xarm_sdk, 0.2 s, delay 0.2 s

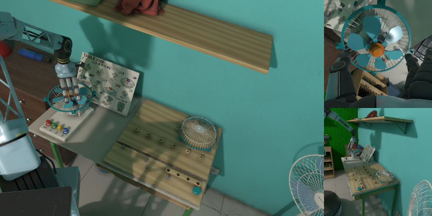R 733 -24 233, -3 -1 -100, -97 -25 4, 152, tips 0 -90 177, 30 125 157, 0 90 178, -30 124 157. Camera -314 -244 1151, 67 -22 -71, -18 -97 14
arm.set_servo_cartesian([732.7, -23.9, 233.4, 177.9, -0.1, -75.8])
arm.set_gripper_position(850)
arm.move_thumb(0.0, -90.3, 176.9)
arm.move_index(30.3, 124.8, 156.7)
arm.move_middle(0.0, 90.0, 178.2)
arm.move_ring(-30.3, 124.3, 157.0)

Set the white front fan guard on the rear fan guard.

arm.set_servo_cartesian([723.2, -56.2, 232.9, 177.9, -0.2, -66.3])
arm.set_gripper_position(792)
arm.move_thumb(0.0, -82.4, 176.3)
arm.move_index(30.3, 124.9, 156.6)
arm.move_middle(0.0, 80.4, 178.2)
arm.move_ring(-30.3, 124.4, 157.7)
